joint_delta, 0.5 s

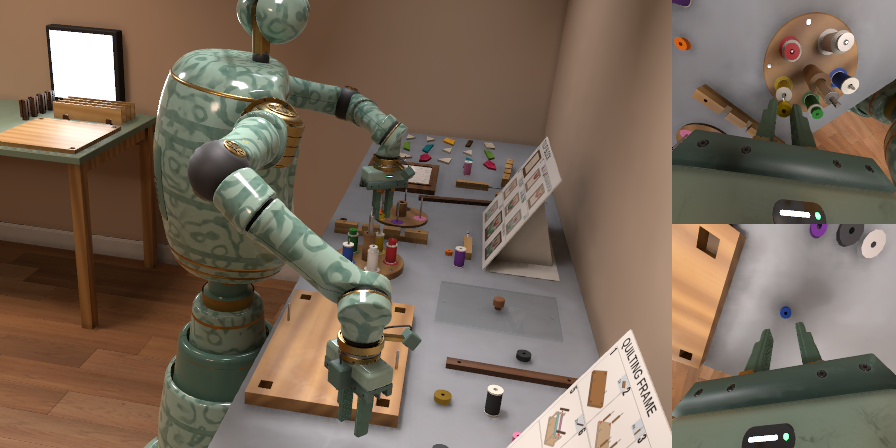R joints 80 118 -107 91 117 -69 -34, 141 -681 82, -1 0 -100, 39 -92 0, 33. L joints 83 25 -89 113 112 -110 43, 390 64 127, 0 1 -100, -99 -17 0, 19. Torso joints 333. Base. Camera -117 -1552 778, 22 90 -38, 98 -21 6

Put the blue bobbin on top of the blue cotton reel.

R526427385433496609453500 L457499502487454506485495 T499 B500500500
